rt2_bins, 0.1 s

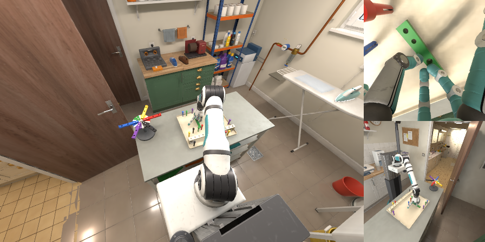R 635 -280 36, 0 0 -100, 100 -7 0, 12, tips 0 -17 149, 113 -37 129, 8 10 147, -8 10 147, -113 -37 129. Base. Camera 14 155 933, 58 -24 -78, -39 -92 0

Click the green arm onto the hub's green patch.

0 127 128 140 128 128 140 209 128 127 127 128 128 128 130 130 128 126 131 128 128 128 128 128 128 128
